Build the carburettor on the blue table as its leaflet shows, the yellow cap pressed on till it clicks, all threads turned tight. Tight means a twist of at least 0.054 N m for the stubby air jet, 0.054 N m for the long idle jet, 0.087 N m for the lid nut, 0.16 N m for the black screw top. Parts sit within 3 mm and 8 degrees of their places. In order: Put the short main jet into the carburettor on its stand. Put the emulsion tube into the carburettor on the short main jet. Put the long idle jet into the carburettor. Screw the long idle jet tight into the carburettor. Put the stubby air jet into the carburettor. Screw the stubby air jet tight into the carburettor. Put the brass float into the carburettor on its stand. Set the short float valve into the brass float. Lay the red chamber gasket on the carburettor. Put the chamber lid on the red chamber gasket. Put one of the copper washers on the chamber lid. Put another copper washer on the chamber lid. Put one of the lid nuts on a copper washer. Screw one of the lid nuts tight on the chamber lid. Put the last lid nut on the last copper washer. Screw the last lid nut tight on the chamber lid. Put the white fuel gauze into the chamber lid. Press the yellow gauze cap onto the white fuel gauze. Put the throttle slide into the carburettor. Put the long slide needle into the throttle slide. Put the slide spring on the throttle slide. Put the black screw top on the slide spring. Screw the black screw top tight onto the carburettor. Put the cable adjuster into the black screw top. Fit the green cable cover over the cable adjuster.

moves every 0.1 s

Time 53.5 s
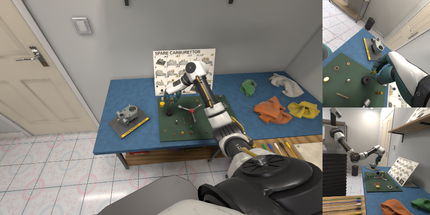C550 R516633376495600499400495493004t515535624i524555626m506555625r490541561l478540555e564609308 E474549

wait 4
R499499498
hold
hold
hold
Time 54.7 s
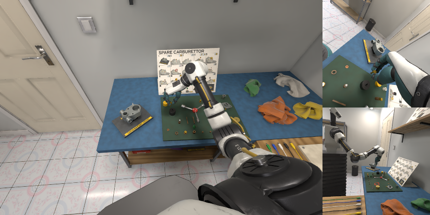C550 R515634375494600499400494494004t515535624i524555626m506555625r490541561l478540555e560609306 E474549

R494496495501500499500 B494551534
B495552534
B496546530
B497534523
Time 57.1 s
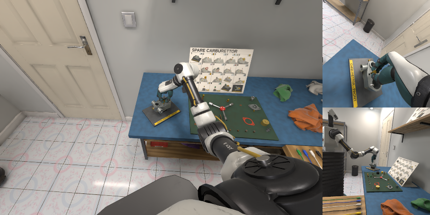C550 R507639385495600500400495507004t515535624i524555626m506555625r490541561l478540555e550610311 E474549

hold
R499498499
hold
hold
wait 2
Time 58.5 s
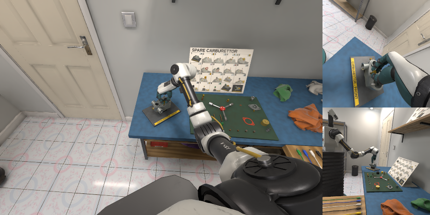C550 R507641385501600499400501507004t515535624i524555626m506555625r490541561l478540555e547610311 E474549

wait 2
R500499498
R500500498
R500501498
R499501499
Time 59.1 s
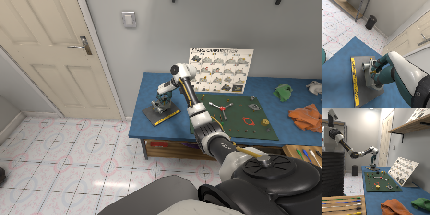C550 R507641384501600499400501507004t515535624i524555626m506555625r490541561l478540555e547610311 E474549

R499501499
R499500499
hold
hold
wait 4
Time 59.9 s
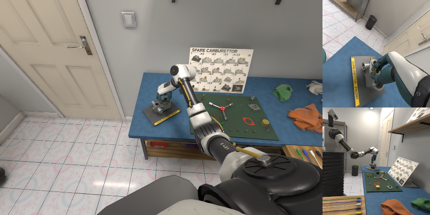C550 R507642384501600499400501507004t515535624i524555626m506555625r490541561l478540555e546611311 E474549

R500504499
R500508499
R500507498
hold
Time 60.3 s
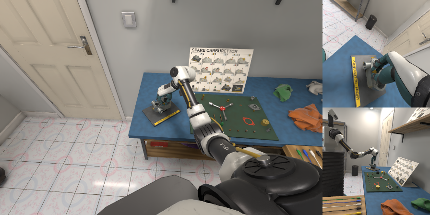C550 R507645384501600499400501507004t515535624i524555626m506555625r490541561l478540555e546611310 E474549

hold
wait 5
R501499498501500503500t501508498i499494498m500497499l501500499
R502499498502503506500t501510497r499501498l500501498
R502498498502518505500t502511496i499493497m500496498r499500497
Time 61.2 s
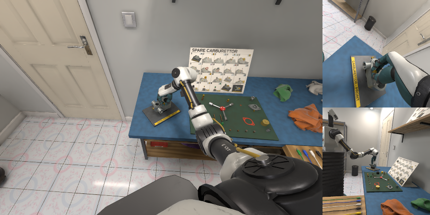C550 R507645384497600500400497508003t515537624i524555626m506555625r490541560l479541554e549612309 E474549

R501498498501534502500t502512496i498492497m500494497r500501497l500501498
R499499498500546500500i498491496m500493496l500501498
R498498498500552500500t502511496r500501498
R498498498500555500500t502512496m499492497
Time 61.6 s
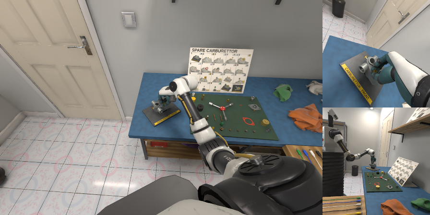C550 R507645384496600502421496562002t515538624i525554625m506556625r490542557l478542552e550621297 E474549

R499498498501554500500r499501499
R499498499501553499500
R499498499500553499500
R499498499500553499500
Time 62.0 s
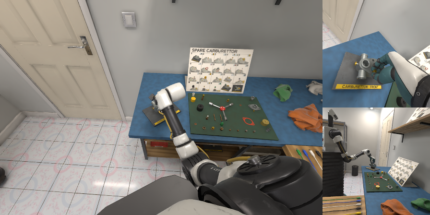C550 R507645384499600504485496599000t515538624i525554625m505553625r489543556l478542551e533626287 E474549

R499498500500555499500t501511497i497493498m500497498
R499498500500555499500t501509497
R499498500500556499500t501511497
R499498500500555499500t502512496i498492497m500496498
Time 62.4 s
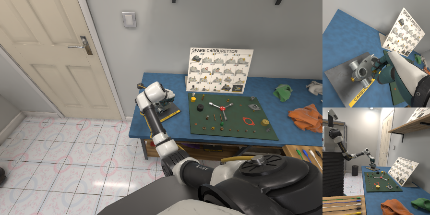C550 R507645384502600503558496582001t514538624i524555626m505553624r489543556l478542551e515621289 E474549

R500498500500555499500t502513496
R500498500500555499500
R500498500500554499500t502513495
R501498500500549500500
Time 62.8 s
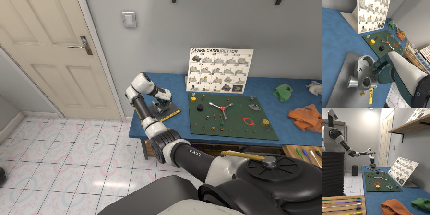C550 R507645385505600501598495519001t514538624i525554626m505553625r489543556l478542551e507607304 E474549

R501498500500544500500
R501498499500533500500t502511496i498494498m500497498
R501498499500518500500t502505498i499499499m501501499r500500502l501498502
Rt502497500i500505499m501507500r501498507l501496504
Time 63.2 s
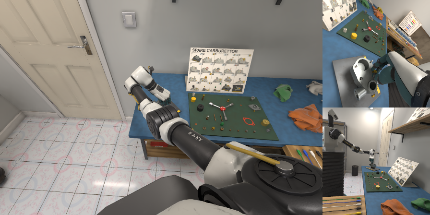C550 R507645384506600499596494473001t514537624i524554626m506554624r489543557l478542552e504592316 E474549

Rt501494501i500508500m501509501r501498508l501498507
Rt501494501i500508500m500508501l500499506
Rt501495501i499505501r500499503l500501503
Rt501498500m500501500r500500502l500500502
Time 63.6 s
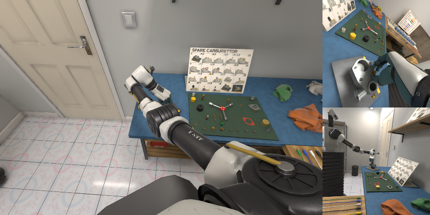C550 R507645385506600499596494472016t515531625i524563625m506563625r490541565l478539559e504591316 E474549

R499498499500500501500r500500502
Ri500499500
R500498498500493500500
R500498498500479500500t500501500
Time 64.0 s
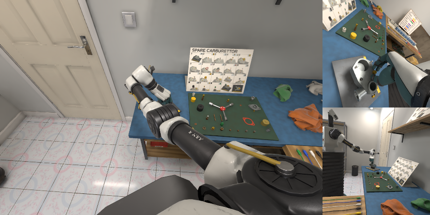C550 R507645385505600499597495475017t515531624i524562626m506563625r490541566l478539560e504593315 E474549

R499499497500466500500
R500499497500457500500
R499499497501452500500
R500498498501448500500
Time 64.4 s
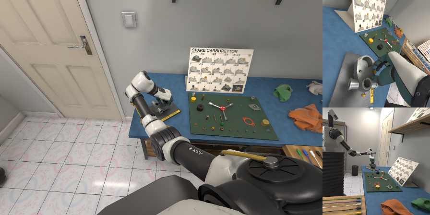C550 R507645385504600501595496530016t516532624i524562626m506563625r490541566l478539560e508610301 E474549

R500498498501446500500
R501498498501446499500
R501499498501446499500
R501499499501446500500
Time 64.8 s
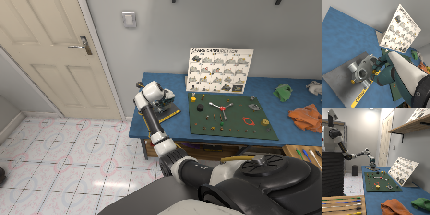C550 R507645384502600504549495587015t516532624i524562626m506562625r490541566l478539560e517622288 E474549

R500498499501446501500
R500498499500446501500
R500498499500447500500
R500498499500448500500
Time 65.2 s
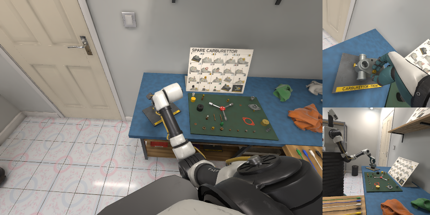C550 R507645384499600505476495597015t516532624i524562626m506562625r490541566l478539560e534626287 E474549

R500499499500449501500
R500499499499448501500
R500498500499447501500
R500497501499446501500
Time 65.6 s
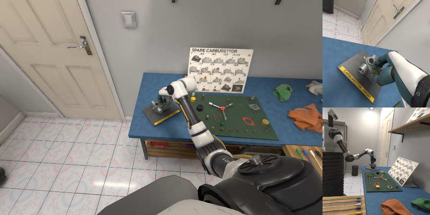C550 R507645384497600503417496556015t516532624i524562626m506563625r490541566l478539560e550620298 E474549

R500498501499445501500t499503500i500495500m500497500
R499497500499447501500t499505500i500494500m500495500
R499497500499449501500i500494500
R499498499499454501500t500505500i500493499m500495500
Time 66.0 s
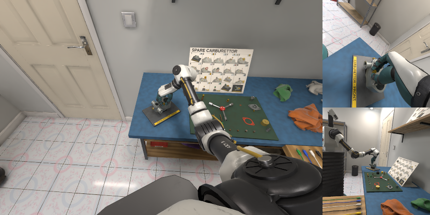C550 R507645385495600500401495485007t515536624i524558626m506558625r490541566l478539560e545607315 E474549

R499498499499460500500t500499500i500498499m500495500
R499498498499466500500m500495500
R499498498499479500500t499501500i499497499m500499500
R500498498499494500500t499508498i499494499m500499499r500500499l500500499
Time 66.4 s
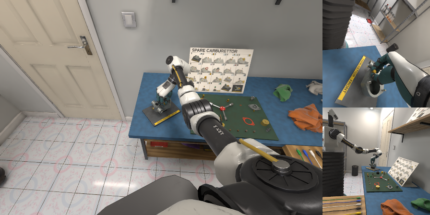C550 R507645385495600497418494443005t517535625i524557626m506554626r490541566l478539560e534593325 E474549

R501498498500512499500t499514496i498492498m500498498r500500497l501500497
R501498497500525499500t500516495i498491497m499496498
R500498497500535500500i497490496m499495497r500500497
R500498497499542501500t502514495r499500497l501500497
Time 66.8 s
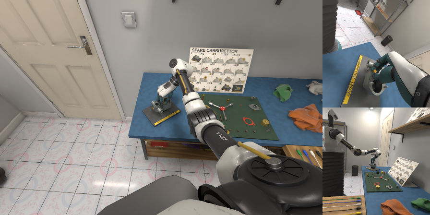C550 R507645385496600499405495468002t514538624i524556626m506555625r491541563l479539557e542603318 E474549

R499498497499547501500t503513495
R499498497500551500500r500500497
R498498497500553500500r500501497l500500498
R498498497500554501500
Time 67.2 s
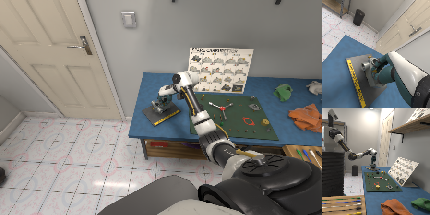C550 R507645384496600501407495536002t514538624i524555626m505554624r490540560l479539554e552616303 E474549

R498498498500555501500
R498498498500553500500t504514495m500496498r500501497l500501498
R498498498500552499500
R498498499500552499500
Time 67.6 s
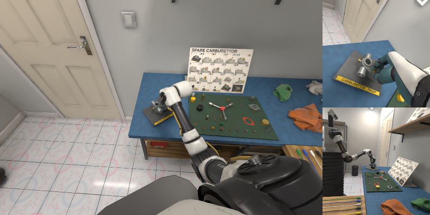C550 R507645384496600504457495590002t514538624i524555626m505554624r490542557l479540552e541625289 E474549

R498498499500552499500
R498498499500553498500t504514495r499501499l500501499
R498498500499554498500
R498498500499554498500
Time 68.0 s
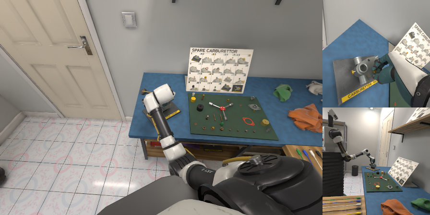C550 R507645384500600505529495596002t515538624i524556626m506554624r490542556l478541551e521624286 E474549

R498498500499555499500
R498498500499555499500
R498498500499554499500
R499498500499553498500
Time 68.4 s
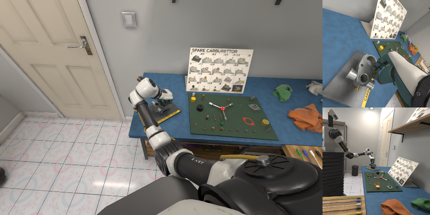C550 R507645385503600503587496549002t514538624i524555626m506554624r490543556l478541551e510615297 E474549

R499498500499552499500
R500498500499547499500
R500498500498542499500t506513496
R500498499498530499500t503506498i499496498m500498499
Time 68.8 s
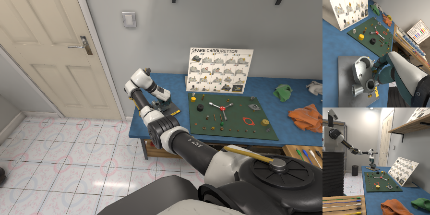C550 R507645385505600500599495485001t513538624i524555626m505555624r490543556l478541551e505597313 E474549

R501498499499516500500t501500500i500501500m500499500
Rt500497500i500502500m500502500
Rt501495500i500504500m500504500
R500498498t501494500i500507500m500507500r500499502l500499501
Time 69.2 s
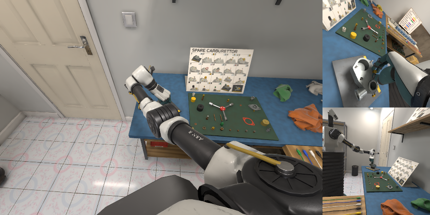C550 R507645385504600499596496472006t513536624i524558626m505557625r490543556l478541551e504592316 E474549

Rt502493500m501507500r500499504l500499503
Rt502494501i500503500m501504501r501497505l501498507
R499498498500496499500t502495501r500499506
R499498498500483500500l501500503
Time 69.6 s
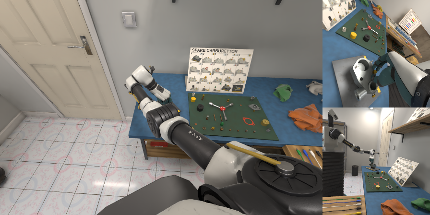C550 R507645385505600499596495473018t515530624i524563626m506563625r490540561l479539557e504592316 E474549

R499499497500470500500i500499500r500500504l500500502
R500499497500459500500r500500502l500500502
R499499497500453500500r500500502
R499499497500448499500
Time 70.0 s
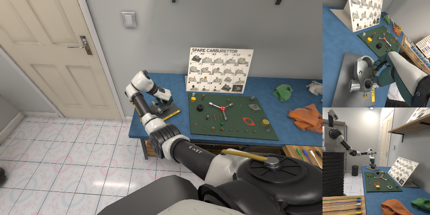C550 R507645385504600501597496524017t517531624i524562626m506563626r490540565l478539559e507608303 E474549

R499498497500446499500r500500501
R500498497501445500500t499499501
R501499498501445500500
R502499499501446500500t499502500
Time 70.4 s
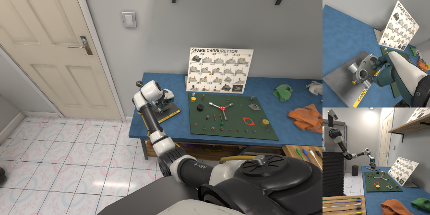C550 R507645384502600503553496584019t516528625i524562626m506563626r490540566l478539559e516621289 E474549

R501498499501446500500t499503500
R501497499501447500500
R500498499501447501500
R500498499500447501500
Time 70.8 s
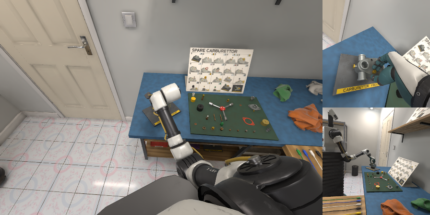C550 R507645384500600505481495598016t515531625i524562626m506563626r490540566l478539559e533626287 E474549

R500498500500448501500
R500498500500447501500
R500498500499447501500
R500497500499446501500
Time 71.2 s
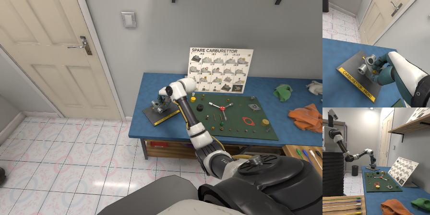C550 R507645384497600503420496560016t515531625i524562626m506563626r490540566l478539559e549620297 E474549

R500497500499445501500
R500497500499447501500t500507500i500494500m500494500
R499497500500450501500t500503500
R499497501500454501500t497503499i500493500m500494500
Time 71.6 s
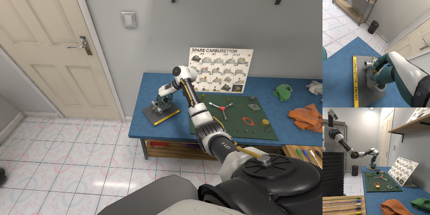C550 R507645384496600499401496491012t520531626i524558626m506559626r490540566l478539559e546608313 E474549

R498497501499459501500i500493499m500499499
R498497501499464500500t492506498i500496499m500498499
R498496500500474500500t491511497i499497498m500496498r500500499
R497496500500486501500t490515496i498497498m500493497r500500497l501500497
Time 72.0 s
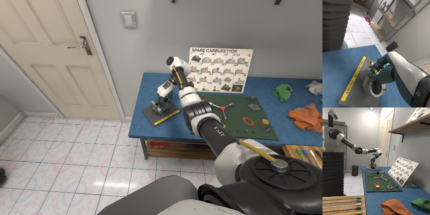C550 R507645385496600496417495445006t527534624i524553625m506558626r490540566l478539559e534594325 E474549

R497497500500502500500t490517495i498496498m499491496
R499497500500519500500t494512496r500500497
R499497500501530500500i499495498r500500497l501501498
R499497499501539500500l501501498
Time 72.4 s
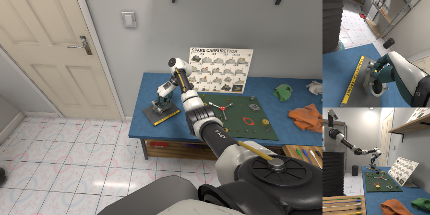C550 R507645384496600498408495461000t522541623i523553625m506556625r490540562l479539556e539601320 E474549

R499497499500546500500r500500497l500500498
R499497500500551500500i499494498l500500498
R499497500500554501500t496510496r500501497l500500498
R499497500500555501500
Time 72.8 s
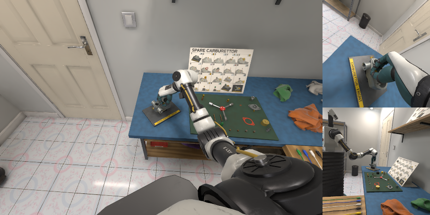C550 R507645384496600501404496527000t521541623i524552624m506556625r490540559l479540553e551615305 E474549

R499497500500556501500r500501498l500501498
R499497500500554500500
R499497500501553499500
R500497500501552499500t497510496r499501499l500501499
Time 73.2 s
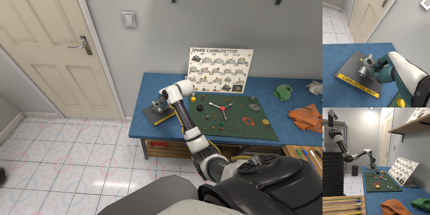C550 R506645384497600503449496586000t521541623i523551624m505556625r490541557l478541552e543625291 E474549

R500497499500552499500
R500498499500553499500t497508497i499497499m500495498r500501499
R500498499500553498500t497506498i499498499m500496498r500502499
R500497499500554498500
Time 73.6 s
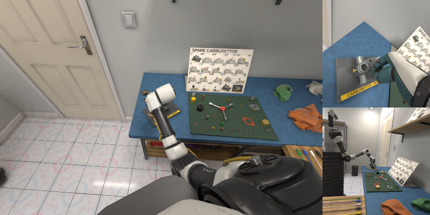C550 R506645384500600504520496598000t521541623i523552624m506557625r490542556l478542551e523625286 E474549

R500498499500554498500i499497499m500495498
R500498499500554499500
R500498499500554499500t497508497i499496498m500494497
R501498499500554499500t498510497i499495498m500493497
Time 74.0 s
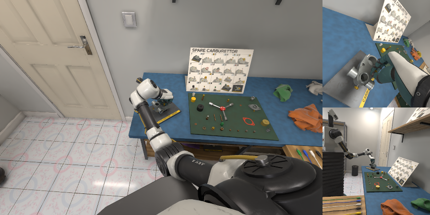C550 R507645385503600503582496557000t521540623i523552625m506557625r490543556l478542551e511616295 E474549

R500498498500553500500t498511496i498494497
R500497498500549500500
R500498498499544500500m500493497
R500498498499537500500t499507497i499495498m500495498
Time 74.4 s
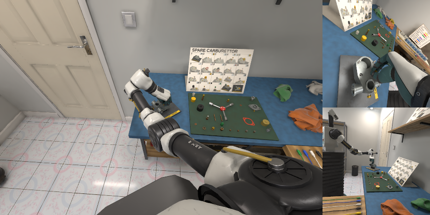C550 R507645385505600500600495492000t521541623i523552624m506556625r490543556l478542551e505599310 E474549

R500497497500522500500t500502500i500499500m500499500
R499497496500509501500t500499500i500501500m500502500
Rt500497500i500504500m500504500
Rt499495500i500507500m500506500
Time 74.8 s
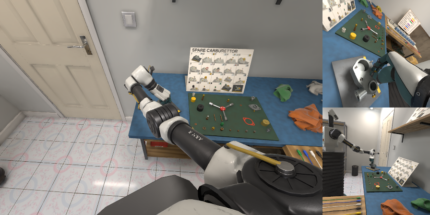C550 R507645384506600499596494471003t523538624i523555625m506558625r490543556l478542551e504591316 E474549

R499499498t495493500i500507500m500504500r500499502l500499501
Rt493493500i500507500r500498506l501498505
Rt494496500i500504500r500498504l500498504
Ri500501501r500498506l501498504
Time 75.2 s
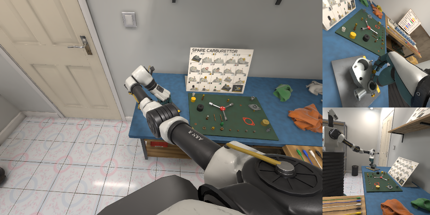C550 R507645384505600499596495472016t516531624i523563625m506562625r490541560l478540555e504591316 E474549

Rr500499505l501498503
R500498500t499501501r500499505l501499503
Rr500500502
Rr500500501
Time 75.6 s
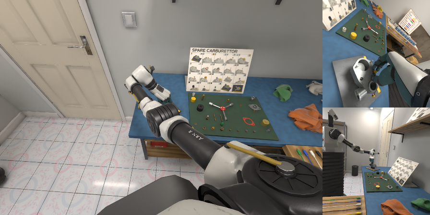C550 R507645385505600499596495472016t515531625i523563626m506562625r490540565l479538558e504591317 E474549

R499499498r500500501l500501501
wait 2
R500499498500491500500l500500501
R500499498500477500500t500499499
R500499497500465500500
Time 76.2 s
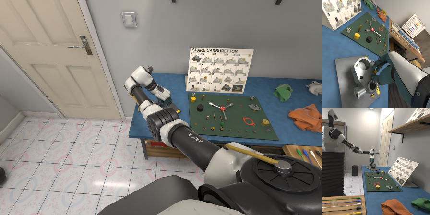C550 R507645385504600499599496485015t515532625i523563626m506562625r490540566l478539559e505596313 E474549

R500499497500456500500
R499499497500451499500
R500498497501447499500
R500498498501446500500
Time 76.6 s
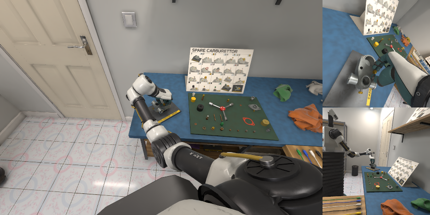C550 R506645385504600502587496549015t515532624i523563626m506562625r490540566l478539560e509614297 E474549

R501498498501445500500t500499501
R501498499501445500500m501501500
R502498499501446500500
R501498499501446500500
